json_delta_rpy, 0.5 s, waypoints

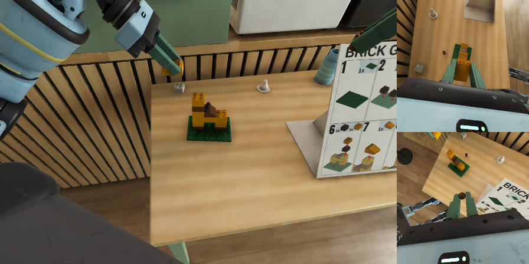R 532 -60 326, 14 48 -87, 96 -28 0, 14. L 543 243 210, 26 -57 -78, -91 -41 -1, 31. Base. Camera 211 33 436, 59 27 -76, 42 -91 0

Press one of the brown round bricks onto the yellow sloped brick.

{"right": {"position": {"x": 0.7, "y": -1.0, "z": -0.2}, "grip": 0.00}, "left": {"position": {"x": 0.2, "y": -0.5, "z": 0.1}, "grip": 0.00}, "base": {"forward": -3.3, "left": 9.4, "turn_left": -0.7}}
